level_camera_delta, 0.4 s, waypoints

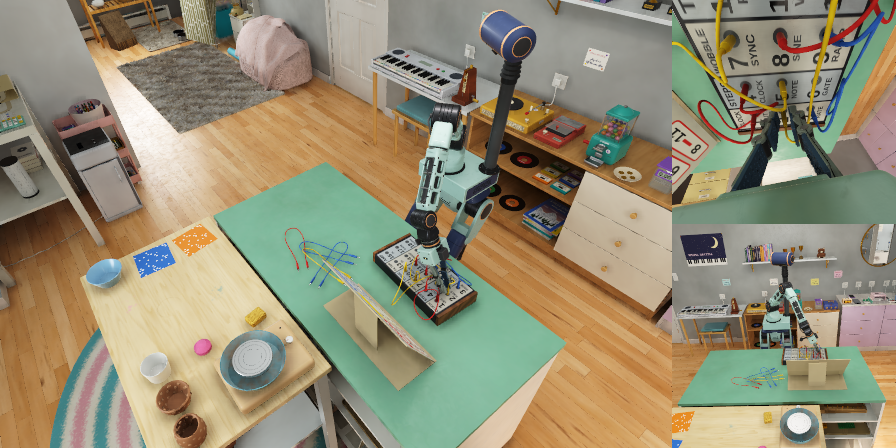R 318 1255 986, 30 91 -29, 70 0 71, 19. Base. Camera 1342, -4 68 73, 100 6 0

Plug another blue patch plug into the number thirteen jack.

R496480503500499500500 B500500500
